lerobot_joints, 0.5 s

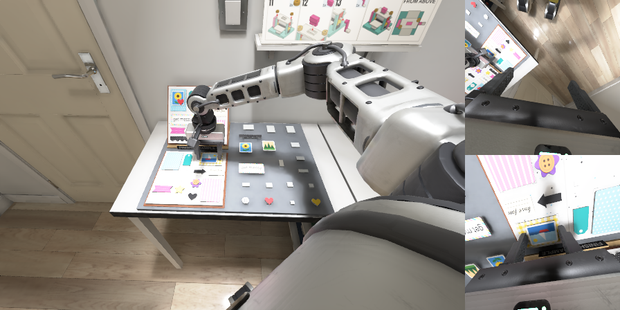R joints 88 40 -108 84 -90 70 -99, 499 -222 838, 0 0 -100, 60 80 0, 61. L joints 144 26 -112 88 -43 98 -124, 388 110 1228, 0 0 -100, 0 100 0, 110. Torso joints 408. Base. Head -35 46. Camera 106 -46 1282, 57 -40 -72, -57 -82 0
{"right_j1.pos": 87.6, "right_j2.pos": 39.5, "right_j3.pos": -108.5, "right_j4.pos": 83.6, "right_j5.pos": -89.5, "right_j6.pos": 69.9, "right_j7.pos": -99.2, "right_grip.pos": 56, "left_j1.pos": 144.4, "left_j2.pos": 26.0, "left_j3.pos": -112.0, "left_j4.pos": 87.7, "left_j5.pos": -42.9, "left_j6.pos": 98.1, "left_j7.pos": -124.5, "left_grip.pos": 100, "t1.pos": 408.4, "forward.pos": 0.0, "left.pos": 0.0, "turn_left.pos": 0.0, "pan.pos": -34.9, "tilt.pos": 46.1}

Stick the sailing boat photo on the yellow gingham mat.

{"right_j1.pos": 88.4, "right_j2.pos": 39.9, "right_j3.pos": -108.1, "right_j4.pos": 84.2, "right_j5.pos": -89.2, "right_j6.pos": 70.8, "right_j7.pos": -99.0, "right_grip.pos": 56, "left_j1.pos": 144.4, "left_j2.pos": 26.0, "left_j3.pos": -112.0, "left_j4.pos": 87.7, "left_j5.pos": -42.9, "left_j6.pos": 98.1, "left_j7.pos": -124.5, "left_grip.pos": 100, "t1.pos": 408.4, "forward.pos": -0.1, "left.pos": 0.1, "turn_left.pos": 0.0, "pan.pos": -34.9, "tilt.pos": 46.1}
